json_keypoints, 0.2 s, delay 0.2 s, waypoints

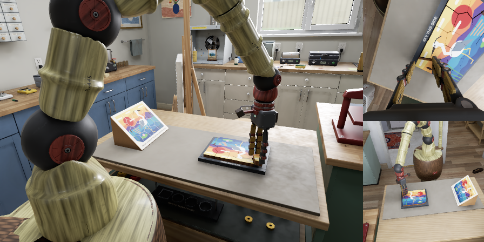R 422 -460 923, 0 0 -100, 98 20 0, 51. Base. Camera -326 -277 1359, 92 11 -38, 11 -99 -3
{"arm": {"points": [421.7, -460.4, 1043.0, 386.8, -467.3, 923.0, 456.8, -452.9, 923.1]}, "base": [0.0, 0.0, 0.000]}

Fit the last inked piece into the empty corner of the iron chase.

{"arm": {"points": [423.7, -457.7, 1035.7, 393.0, -463.3, 915.6, 454.9, -451.3, 915.8]}, "base": [0.1, -0.7, 0.000]}
